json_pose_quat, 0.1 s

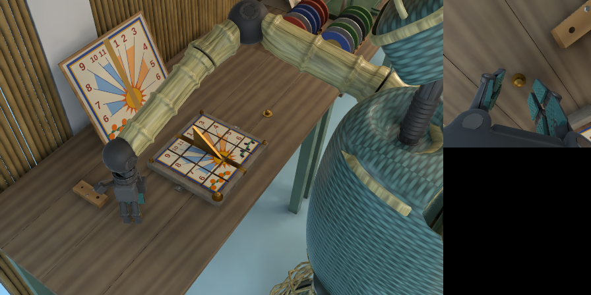R 569 350 49, 0 0 -100, 70 -71 0, 56. Base. Camera -109 682 1095, 47 -48 -74, -71 -71 0
{"arm": {"position": [0.569, 0.350, 0.049], "rotation": [0.000, -0.925, -0.380, 0.000], "gripper": 0.056}, "base": [0.000, 0.000, 0.000]}

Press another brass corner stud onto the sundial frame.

{"arm": {"position": [0.571, 0.348, 0.044], "gripper": 0.046}}
